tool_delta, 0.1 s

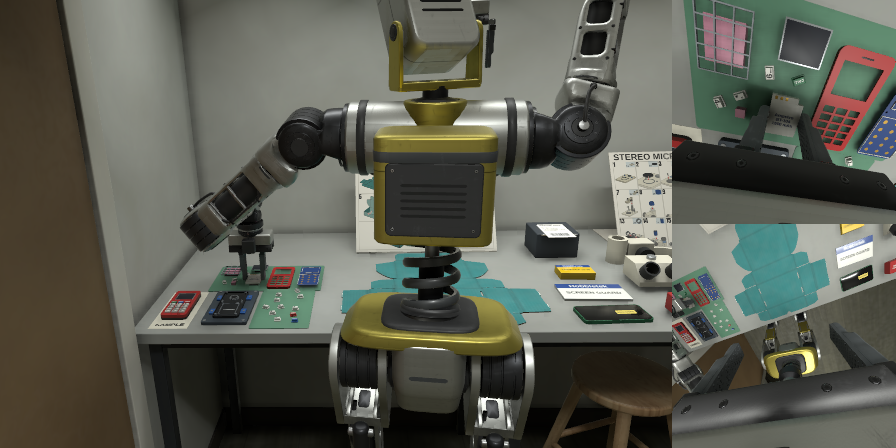R 257 34 1181, 0 100 0, 99 0 -17, 110. L -236 566 1318, 0 100 0, 100 0 -4, 37. Base. Camera 589, -1 31 95, 100 3 0

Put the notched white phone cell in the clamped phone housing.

R500500500 L500500496500500500495
